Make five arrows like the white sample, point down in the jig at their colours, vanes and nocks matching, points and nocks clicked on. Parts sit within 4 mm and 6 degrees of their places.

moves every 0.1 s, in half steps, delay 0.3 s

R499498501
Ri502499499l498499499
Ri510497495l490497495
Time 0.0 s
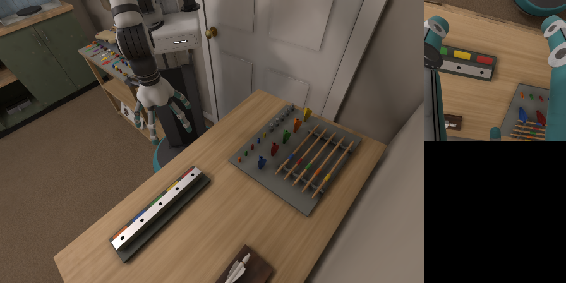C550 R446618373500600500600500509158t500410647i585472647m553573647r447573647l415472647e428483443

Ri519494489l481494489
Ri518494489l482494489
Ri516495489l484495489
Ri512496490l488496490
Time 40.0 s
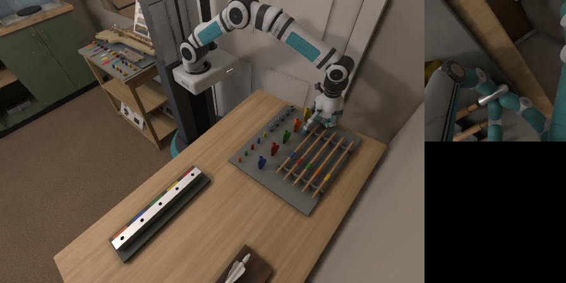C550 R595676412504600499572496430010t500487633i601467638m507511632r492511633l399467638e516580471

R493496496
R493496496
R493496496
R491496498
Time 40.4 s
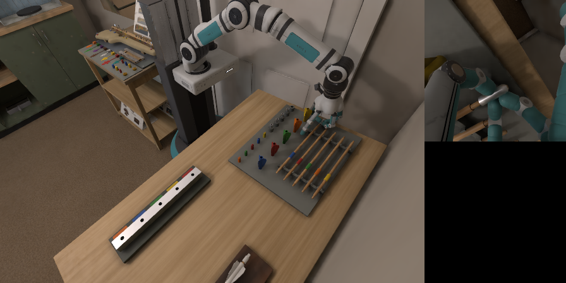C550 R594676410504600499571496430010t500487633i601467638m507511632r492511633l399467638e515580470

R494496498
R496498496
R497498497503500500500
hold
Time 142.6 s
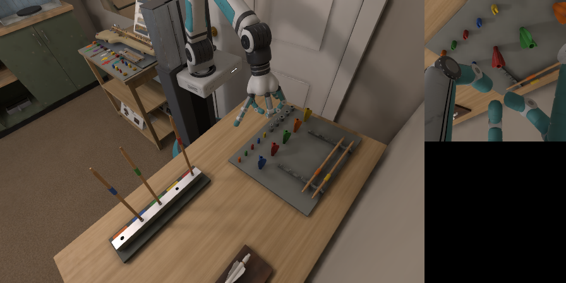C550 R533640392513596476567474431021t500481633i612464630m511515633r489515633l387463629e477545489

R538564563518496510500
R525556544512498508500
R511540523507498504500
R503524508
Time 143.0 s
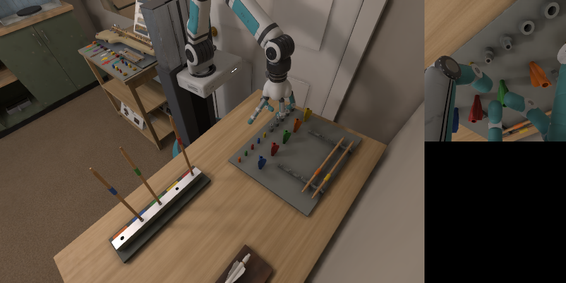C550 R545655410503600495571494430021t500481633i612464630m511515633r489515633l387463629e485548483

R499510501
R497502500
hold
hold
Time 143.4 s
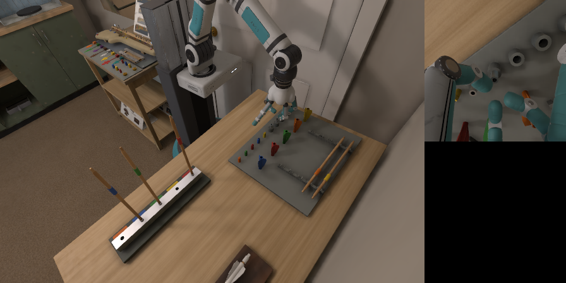C550 R547663414500600499572499430021t500481633i612464630m511515633r489515633l387463629e488550481

hold
hold
hold
R497500497
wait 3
R497504500
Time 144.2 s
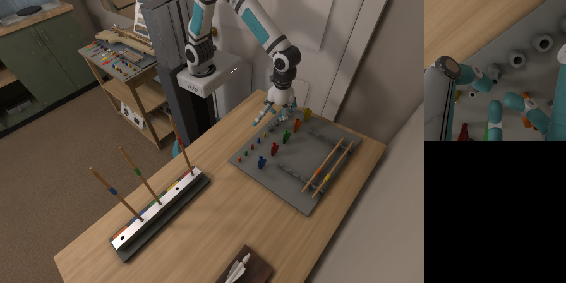C550 R547664414500600499572499430021t500481633i612464630m511515633r489515633l387463629e488550481

R496510502501500501500
R496518502
R499524501
R499528501
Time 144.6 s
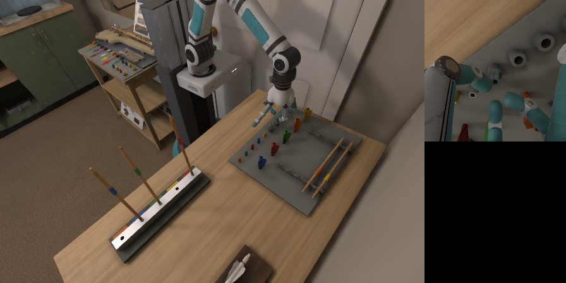C550 R547665414500600500572500430021t500481633i612464630m511515633r489515633l387463629e489550480

R497524500
R497516500
R497508500t500502500i501499499m499498500r501499500
R499504501t500505500m497495500r503496500
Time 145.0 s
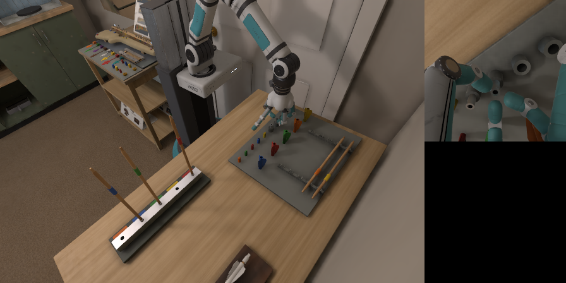C550 R547670414500600500572500430021t500481633i612464630m511515633r489515633l387463629e491551478

Rt500505500
R497500500t500505500i501500499m497495500r503496500
Rt500505500m497495500r503496500
Rt500505500m497495500r503496500
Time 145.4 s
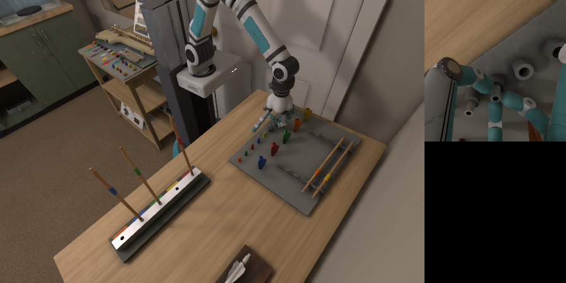C550 R547672414500600500572500430014t500485633i612463630m509512633r491512633l387463629e491552477

Rt500500499m499500499r502498500
R500498500t500502498i501500499m498498497r501498498l501500501
R500492500t500504496i498501502m497497495r502497496l504501504
R497480503i495502504m497497497r502498497l507502506
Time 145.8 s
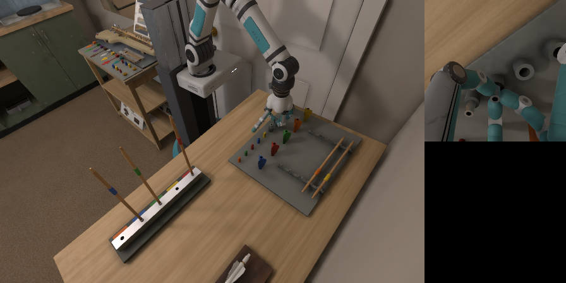C550 R547672414500600500572500430008t500488634i611464631m507509635r493510634l387463629e491552477

R495466512501502499500t500503498i495501504m498498498r501499498
R493460526m499498499r501499499
R488466553501500501500i496501503l504501503
R481476579
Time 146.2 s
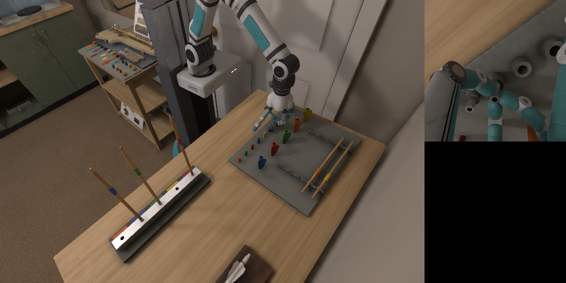C550 R547668415500600500571500430008t500488633i607466635m507510633r493510632l393465634e490551479

R473494596
R469512598l502501502
R475528579
R482536556501500499500i498501501m498498498
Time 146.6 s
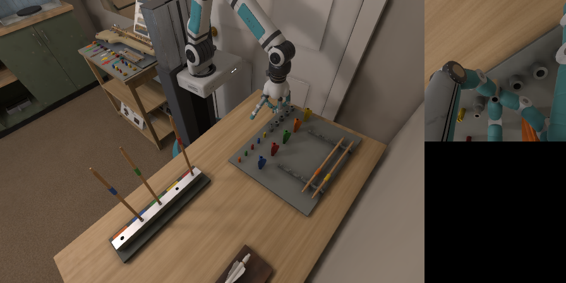C550 R543664431499600500571501430008t500488633i603466637m507510633r493510633l396466636e482546490

R489540530l498500499
R494536510t500503498i498501502r502498498
R497524500i497501502l499500499
R499512499
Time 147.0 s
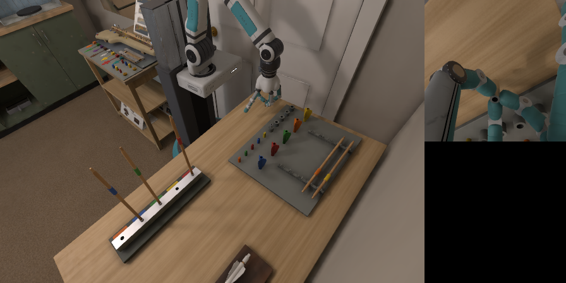C550 R539671444500600500571500430008t500488633i601467638m507510633r492510633l397466637e479545495

R496506496i500500499
R493502493i499500500
R488500492
R487502491
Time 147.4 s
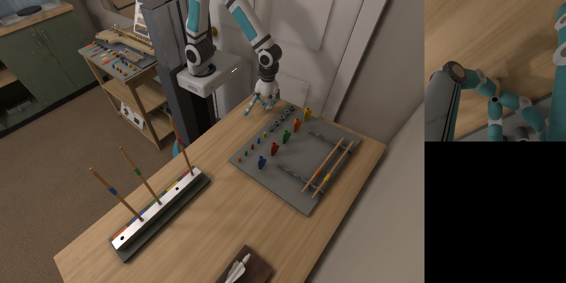C550 R539675444500600501571501430008t500488633i599468640m507510633r493510632l399467639e481545493

R490502491
R493502493t500502498m499498499r501499499l497499498
Rt500501500m499499500r500499500l499500499
R496502499t500499500m500501500r500500499l499500500
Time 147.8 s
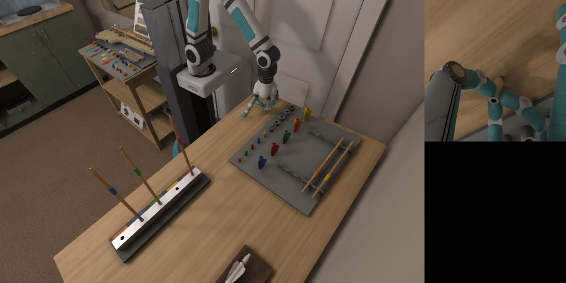C550 R537675442500600501571500430008t500488633i598468640m507510633r493510633l399468639e481545493

Rr500500499l501500501
Rt500499500m501501500r500501500
Rt500499500m501501500r499501500
Rt500496500m502503500r498503500
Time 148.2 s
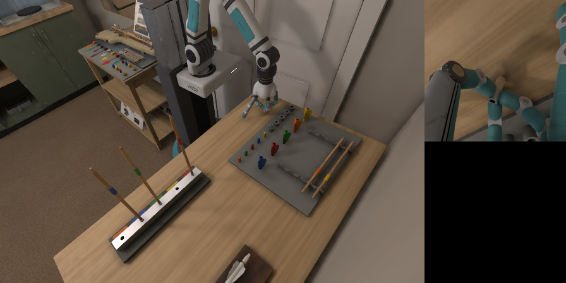C550 R537676441500600501571501430010t500487633i598468640m508510633r492511633l398467639e481545492

Rt500492500i505498497m504505500r496506500l496499497
Rt500493500i509497494m504505500l492497494
Rt500496500i510497492r498503500
Ri509497493l494498495
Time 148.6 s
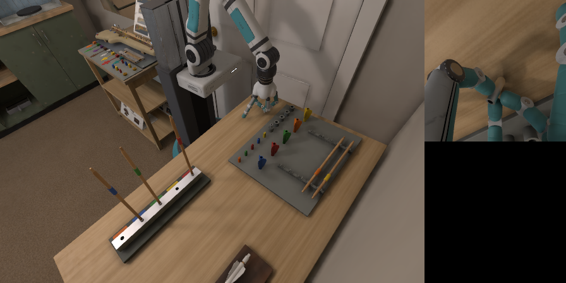C550 R537676441500600501571501430017t500483633i599468640m509513632r490513633l399467639e481545492

Ri507498494
R499498499l496499497
R493496493l496499496
R487494488i502499498l496499496
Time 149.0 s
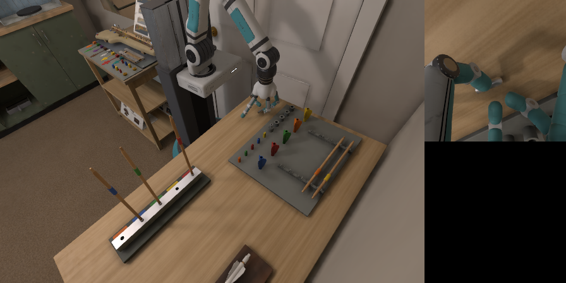C550 R537676441500600501571501430025t500479633i611464631m512516633r488516633l392465634e481545492

R479490481
R473488476i503499497l498499498
R476490479i501500499
R484494485
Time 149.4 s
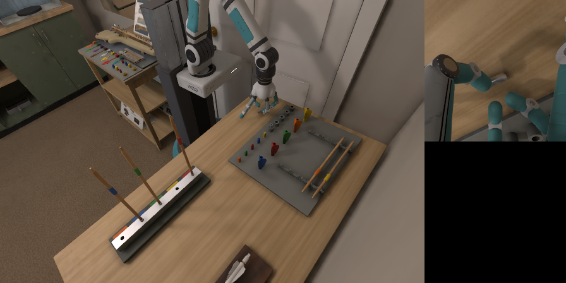C550 R534675439500600501571501430025t500479633i612463630m512516633r488516633l391465633e480545492

R491496492i501500499l496499496
Ri502499498
hold
Rl498499498
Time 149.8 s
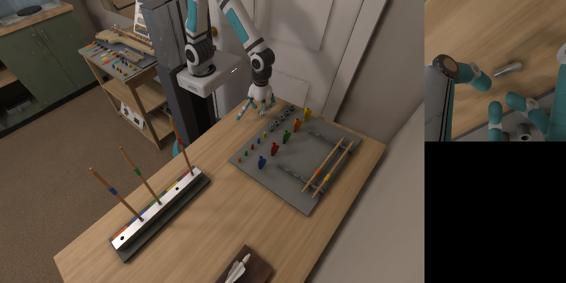C550 R531673435500600501571501430025t500479633i611464631m512516633r488516633l391465633e478545492

R499500501500502500500t500502500i501500499m499499500r501499500l497499497
R503504505499506501500t500502499m499499499r501498499
R509508514497512503500t500501500m499499500r501499500
R515516522496518502500t500501500
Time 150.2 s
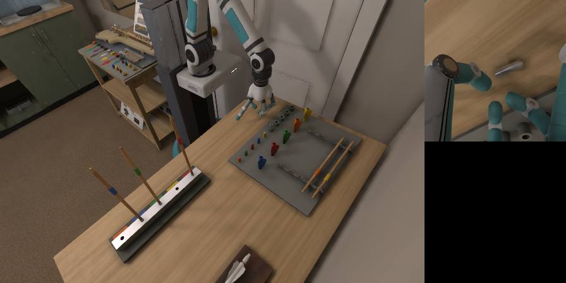C550 R531673435500600501571501429025t500480633i613463629m512516633r488516633l391465633e478545492

R517522526496522502500i502499498
R512524519497516503500
R506522508499508501500
R501516501i501500499
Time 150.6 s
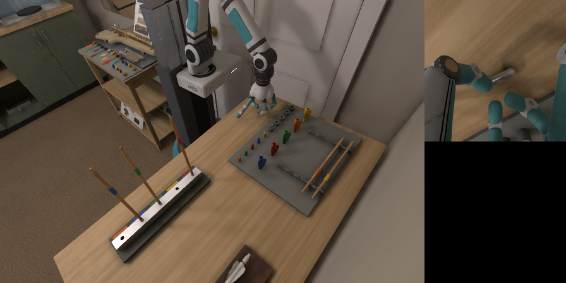C550 R534677440498600498562500421022t500481633i611464631m511515633r489515633l391465633e481545492

R499508501t500502500m499499500r501498500
R499504501t500505500m497496500r503496500
hold
Rt500505500m497496500r503496500
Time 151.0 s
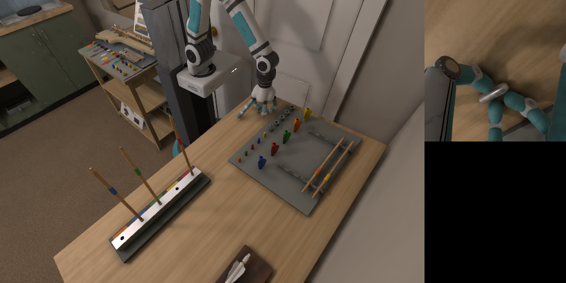C550 R535681441497600498559500419021t500482633i612463630m511515633r489515633l391465633e483546490

Rt500505500m497496500r503496500
Rt500501500m498498500r503496500
Rt500501498i500500499m499499498r501499498
Rt500502497i498501502m499498497r501498497l499500499
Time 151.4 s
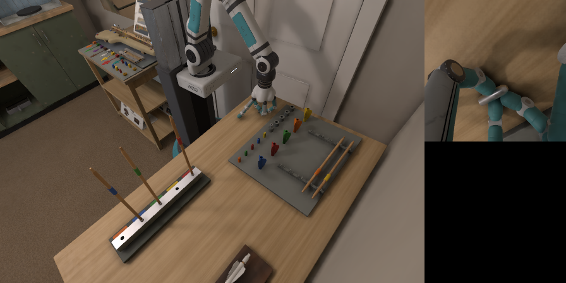C550 R535681441497600498559500419011t500487633i612464630m508511633r492511633l391465633e483546490

R497496500i496501503m499499498l501500501
R499486499t500504498i496501504m499498499l502501502
R506472490i496501503r501498499l502500501
R519460482497498500500t500503499
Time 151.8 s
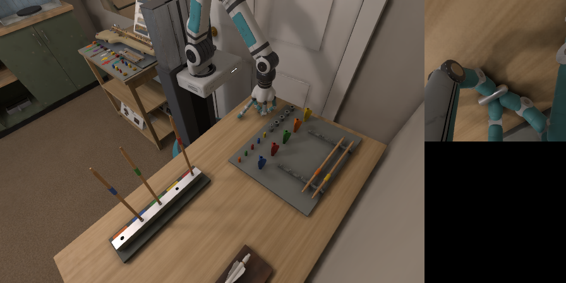C550 R535680441497600498559500419010t500487632i610464632m508511632r493511632l392465634e483546490

R538452467497496500500
R555448450496496499500i497501502l503501502
R570448436496494499500i496502503l505502503
R578448430494492498500i496502503l504502503
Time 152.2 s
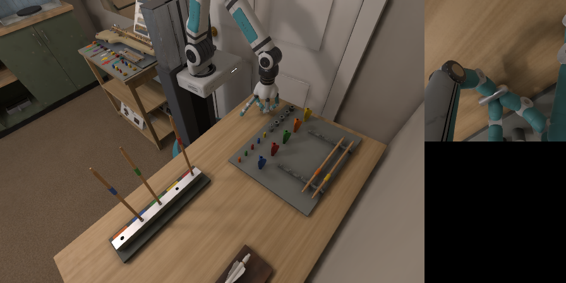C550 R540673437497600497560499420010t500487633i606466635m508511632r493511633l394465635e483546491

R584450427494492498500
R585452426493492496500
R586462427493492496500
R591474431496492496500
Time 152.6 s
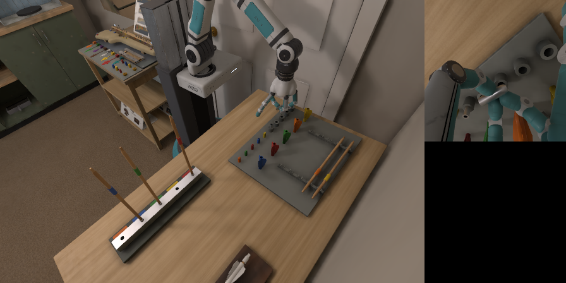C550 R557662422499600493564496423010t500487633i602467638m508511632r493511633l398467638e490549485

R597494436496492496500
R603510442497490497500
R605524451497492497500
R607532458498494496500
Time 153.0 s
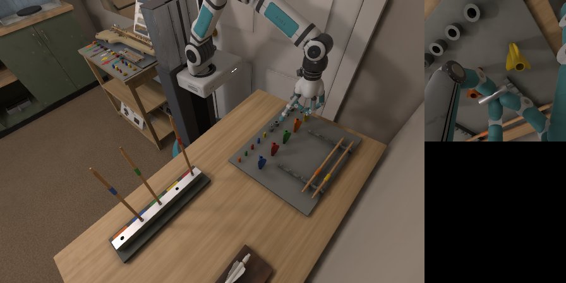C550 R577657407501599490568492427010t500487633i602467638m508511632r493511633l399467638e503558475

R604536464498496493500
R597540469497498492500
R578542476497500492500
R553542480498500493500
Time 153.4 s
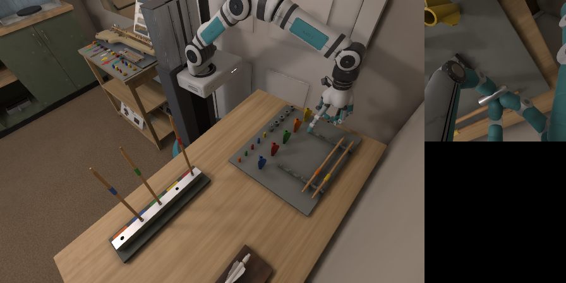C550 R600663397503599489572490431010t500487633i602467638m508511632r493511633l399467638e520575464

R525536487500500494500
R505530491
R497520495
R496512496
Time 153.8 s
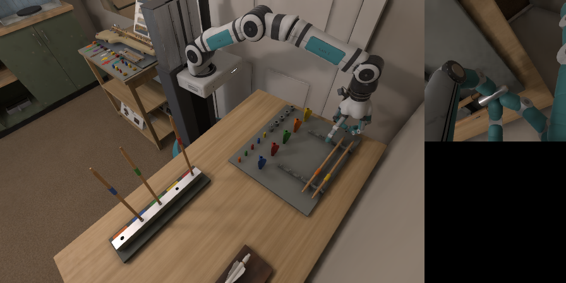C550 R613673393507599489571487431010t500487633i602467638m508511632r493511633l399467638e528590460

R496504499500500497500
Rt500503497m500498499r500498499
hold
hold
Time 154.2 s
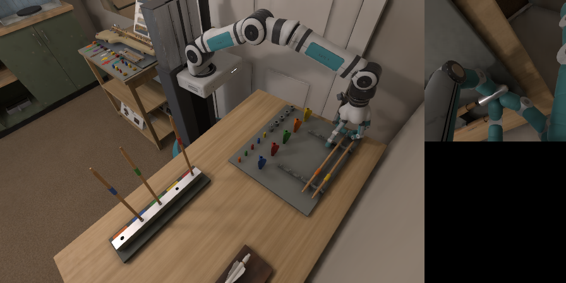C550 R613676392508599489571486431010t500487633i602467638m508511632r493511633l399467638e528591459

R497498497
R494498495
R490498494
R490496494
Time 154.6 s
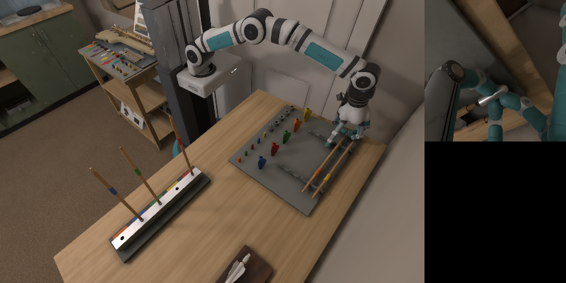C550 R613676392508599488571486431010t500488632i602467638m508511632r492511633l399467638e528590459

R491496495499500501500
R493496496
R493496499
R491496498
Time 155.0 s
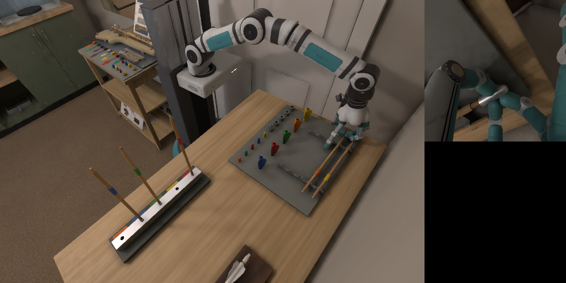C550 R611676391508599488571486431010t500488632i602467638m508511632r492511633l399467638e528590459

R491494498
R493494499
R494496498
R494498498
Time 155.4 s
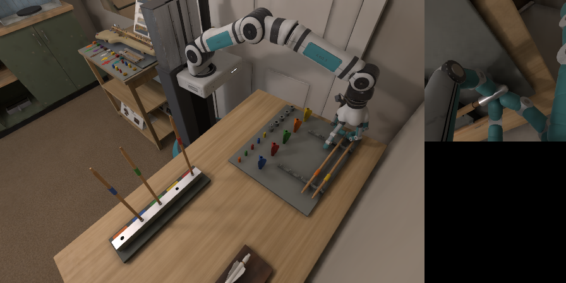C550 R610675390507599488571486431010t500487632i602467638m508511632r492511633l399467638e527589459

hold
hold
R497498500
R497500497
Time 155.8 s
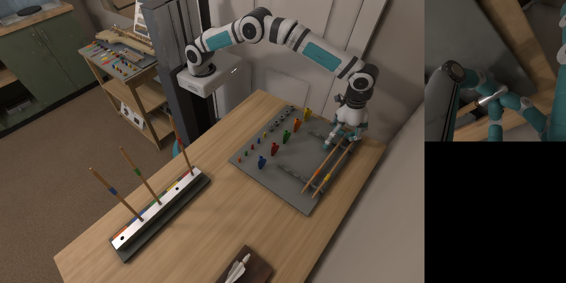C550 R610675390508599488571486431010t500487632i602467638m508511632r492511633l399467638e527589458

R494500495
R491498492
R491496492
R493498493
R496498499
